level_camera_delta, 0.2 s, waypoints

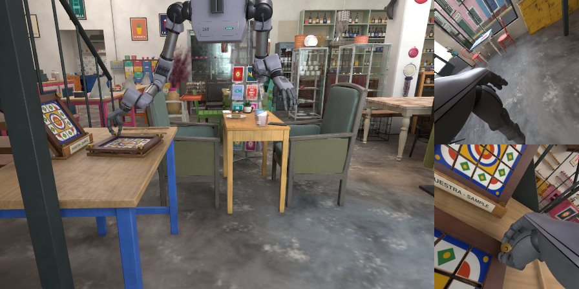R -538 329 1432, 0 100 -1, -97 0 25, 18, tips 15 31 124, 22 62 125, 5 65 125, -12 43 56, -28 40 51. L 293 179 1291, 0 100 0, -36 0 93, 96, tips 15 12 123, 26 -105 124, 5 -106 125, -16 -106 122, -40 -102 103. Base. Camera 1162, 0 27 96, 100 1 0

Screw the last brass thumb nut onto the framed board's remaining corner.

R500500502501503499485t506529488i499488495m500483493r500500500l500500500 L500500501i500500500m500500500
